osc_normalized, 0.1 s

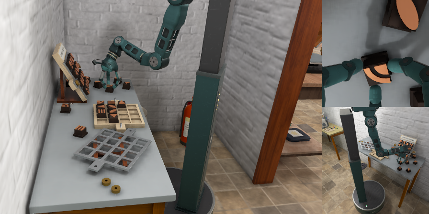R 444 -30 39, 0 0 -100, -41 -91 0, 41, tips 0 -29 153, 25 14 153, -25 15 153. Base. Camera -288 1398 637, 25 -88 -41, -94 -32 9

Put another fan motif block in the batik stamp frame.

[0.002, 0.000, -0.019, 0.000, 0.000, 0.000, 0.48, 0.000, 0.009, 0.004, 0.000, 0.000, 0.000, 0.000, 0.000, 0.000, 0.000, 0.000, 0.000]
